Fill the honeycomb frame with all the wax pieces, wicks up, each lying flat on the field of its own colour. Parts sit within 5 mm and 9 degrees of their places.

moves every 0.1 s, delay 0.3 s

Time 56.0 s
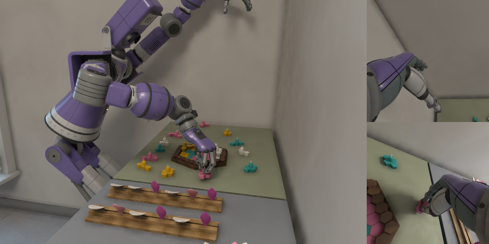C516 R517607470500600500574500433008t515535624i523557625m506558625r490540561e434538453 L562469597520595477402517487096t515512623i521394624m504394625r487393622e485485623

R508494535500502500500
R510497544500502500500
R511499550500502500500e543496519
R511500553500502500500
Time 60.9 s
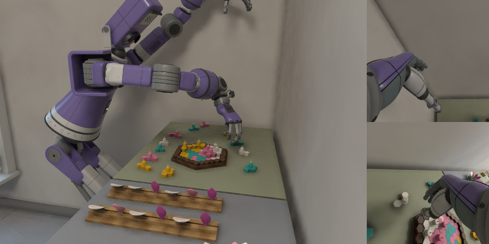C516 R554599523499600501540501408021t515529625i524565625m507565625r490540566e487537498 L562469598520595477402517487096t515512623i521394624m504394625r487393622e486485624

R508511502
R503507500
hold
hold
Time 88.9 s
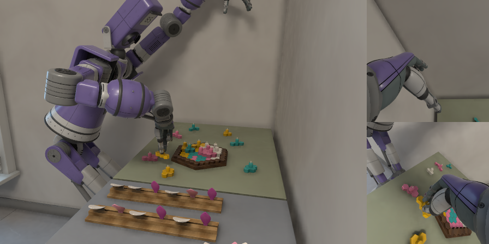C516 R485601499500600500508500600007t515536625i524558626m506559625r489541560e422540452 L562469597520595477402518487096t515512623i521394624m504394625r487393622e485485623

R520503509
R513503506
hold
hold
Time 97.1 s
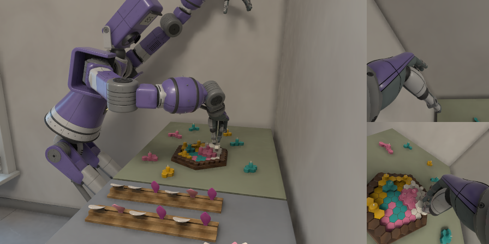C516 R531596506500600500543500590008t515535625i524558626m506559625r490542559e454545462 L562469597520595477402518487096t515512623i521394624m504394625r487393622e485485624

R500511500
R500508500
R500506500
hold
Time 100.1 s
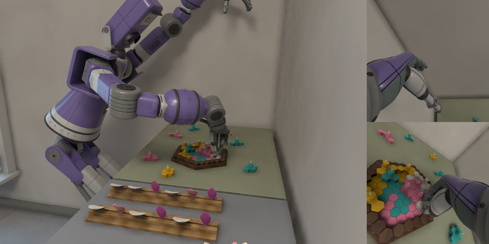C516 R532607505500600500542500591018t515530625i524563625m506564625r490542560e454549463 L562469597520595477402517487096t515512623i521394624m504394625r487393622e485485624

R501486501
R503490509500502500500
R505494519500503500500e508495504
R508498531500504500500e514497508
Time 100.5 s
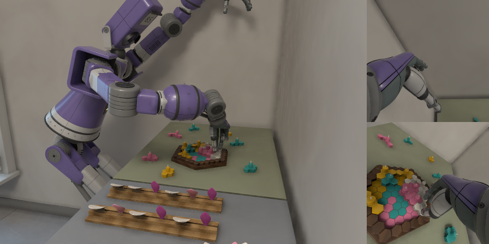C516 R532602505500600500543500590022t515528625i524566625m506565625r490540565e454547462 L562469597520595477402518487096t515512623i521394624m504394625r487393622e485485624

R511499540500505500500e519498512
R513500549501507500500e523500516
R516499555501508500500e527500521
R516500557500508500500e529500525
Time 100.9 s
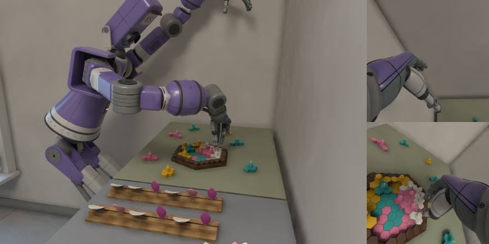C516 R535599515500600500547500588022t515528624i524566625m506565625r490541566e459546465 L562469597520595477402517487096t515512623i521394624m504394625r487393622e485485624

R516499559500508500500e530499529
R515500557500507500500e529497531
R516500557500508499500
R516500556500508499500
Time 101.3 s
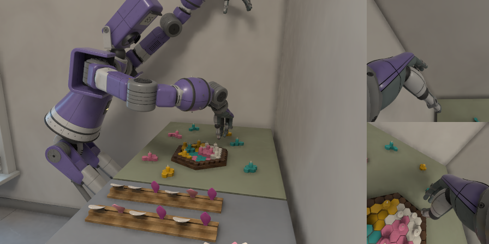C516 R541599535500600500555500583022t515528624i524566625m506565625r490541566e468546473 L562468597520595477402518487096t515512623i521394624m504394625r487393622e485485623

R515499557500508499500
R515500556500508500500
R515501555501507500500e521497547
R513504546501506499500
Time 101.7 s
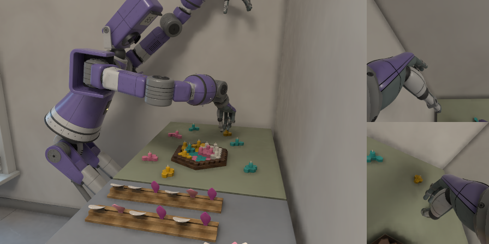C516 R548599562500600500565500576022t515528624i524566625m506565625r490541566e483545492 L562468597520595477402518487096t515512623i521394624m504394625r487393622e485485623

R510507535500505499500
R507512524500504500500
R504513516
R502511507500501499500
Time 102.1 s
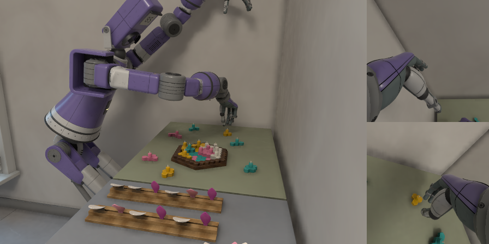C516 R554599581500600500571500570022t515528624i524566625m506565625r490541566e490544506 L562469598520595477402518487096t515512623i521394624m504394625r487393622e485485624

R501507502
hold
hold
hold
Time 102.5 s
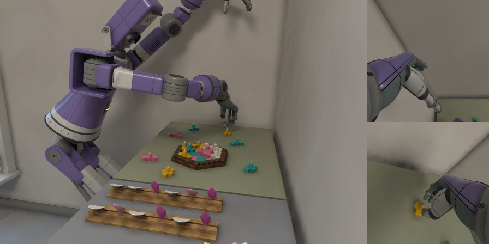C516 R556604588500600500574500567022t515528624i524566625m506565625r490541566e491547514 L562469598520595477402517487096t515512623i521394624m504394625r487393622e485485624

R500508499t500504500i500495500m500495500
R500515499
R499516500i500494500m500495500
R500510500t500503500i500494500m500495500
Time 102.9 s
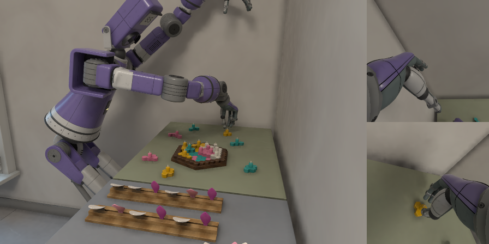C516 R556605588500600500574500567022t515528624i524565625m506565625r490541566e491548514 L562469597520595477402518487096t515512623i521394624m504394625r487393622e485485624

Rt500503500i500494500m500495500
Ri500494500m500495500
Rt500501500i499498500m500499500
Rt501506498i499498498m500499498r500500499
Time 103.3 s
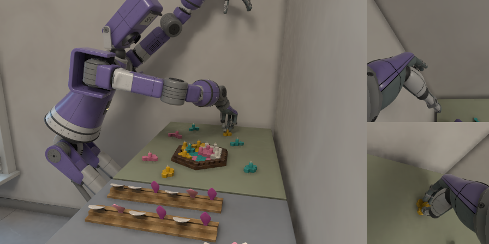C516 R556611588500600500574500567010t515533624i524558626m506558625r490541566e491551515 L562469598520595477402518487096t515512623i521394624m504394625r487393622e485485624

R500496500r500500497
R499492499500501500500t501507499i499496499m500497499
R495485493500504500500t500506499i499495499r500500497
R490482485500507500500m500496499r500500497e497486478
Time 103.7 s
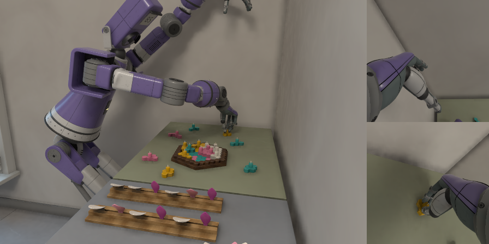C516 R556611588500600500574500567009t515533624i524556626m506557625r490541566e491551515 L562469597520595477402518487096t515512623i521394624m504394625r487393622e485485624

R484478475500512500500e494482468
R478478467500515501500r500501498
R472479459500519501500
R467483453500523500500
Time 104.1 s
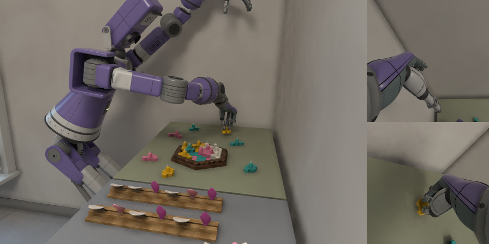C516 R553604584500600500579500561008t515533624i524556626m507556625r490541561e490545506 L562469598520595477402518487096t515512623i521394624m504394625r487393622e485485624

R465488449500525500500
R465493448500525501500e475494459
R465497448500524501500e474495464
R465499449499524501500e472497465
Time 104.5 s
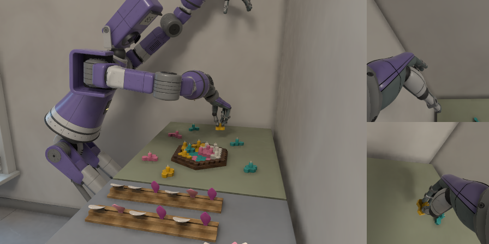C516 R540596567501600500593499536008t515533624i524556626m507556625r489542560e481542488 L562469597520595477402517487096t515512623i521394624m504394625r487393622e485485624

R465500450499524501500e472500470
R468501454499522501500e473500474
R473501461500519501500e475500478
R480501470500515501500e481500485
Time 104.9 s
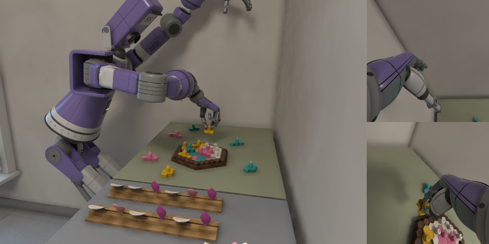C516 R526595546501600501600499502008t515533624i524556626m507556625r489542560e470541473 L562469597520595477402517487096t515512623i521394624m504394625r487393622e485485624

R486504479499510501500
R491507487499506501500
R495508494
R499507498
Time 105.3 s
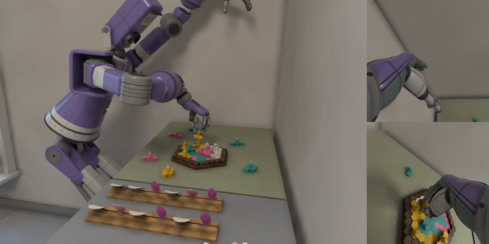C516 R515595531501600501597499477008t515533624i524556626m507556625r489542560e461541466 L562469597520595477402517487096t515512623i521394624m504394625r487393622e485485624

R500506500
R500504500
R500502500
hold
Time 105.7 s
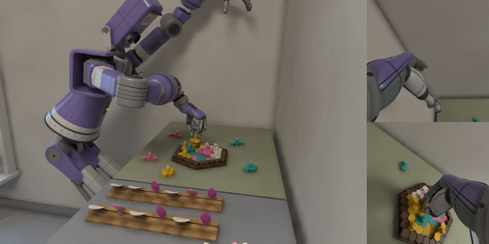C516 R514598528500600500596500473008t515533624i524556626m507556625r489542560e460542465 L562469597520595477402518487096t515512623i521394624m504394625r487393622e485485624

hold
hold
R500502500
R501505500
R501506500
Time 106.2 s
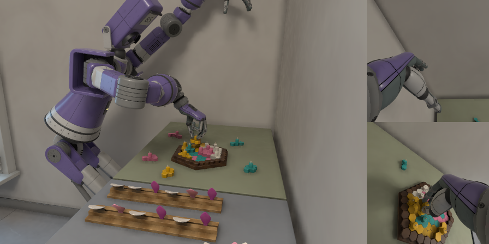C516 R513599528500600500596500473008t515533624i524556626m507556625r489542560e460543465 L562469597520595477402518487096t515512623i521394624m504394625r487393622e485485624

R501506500
R500506500
R500506500
R500506500
